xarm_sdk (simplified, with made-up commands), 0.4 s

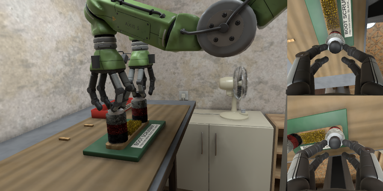R 400 -52 149, 0 0 -100, -14 -99 0, 35, tips 19 -26 147, 18 25 147, -18 25 146, -18 -25 146. L 421 143 149, 0 0 -100, -98 20 0, 35, tips 19 25 147, 18 -25 146, -18 -25 146, -18 25 146. Base. Camera 151 604 267, 34 -92 -18, -94 -34 -6
right.set_servo_cartesian([399.9, -52.1, 148.9, -179.9, 0.1, -8.0])
right.set_gripper_position(236)
right.move_thumb(18.6, -25.6, 146.8)
right.move_index(18.4, 25.4, 146.6)
right.move_middle(-18.4, 25.3, 146.3)
right.move_ring(-18.4, -25.1, 146.3)
left.set_servo_cartesian([421.4, 143.3, 149.3, -180.0, -0.2, -101.8])
left.set_gripper_position(234)
left.move_thumb(18.9, 25.3, 146.6)
left.move_index(18.4, -25.4, 146.4)
left.move_middle(-18.4, -24.8, 146.3)
left.move_ring(-18.4, 25.2, 146.5)
base.move(0.0, 0.0, 0.0)

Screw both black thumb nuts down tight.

right.set_servo_cartesian([403.2, -64.6, 149.3, -179.9, 0.0, 34.9])
right.set_gripper_position(239)
right.move_index(18.4, 25.3, 146.6)
right.move_middle(-18.4, 24.7, 146.5)
right.move_ring(-18.4, -25.4, 146.4)
left.set_servo_cartesian([409.0, 141.0, 149.1, -180.0, -0.2, -60.0])
left.move_thumb(19.0, 25.1, 146.5)
left.move_index(18.4, -26.0, 146.5)
left.move_middle(-18.4, -25.2, 146.4)
left.move_ring(-18.4, 25.5, 146.5)
base.move(0.1, 0.0, 0.0)
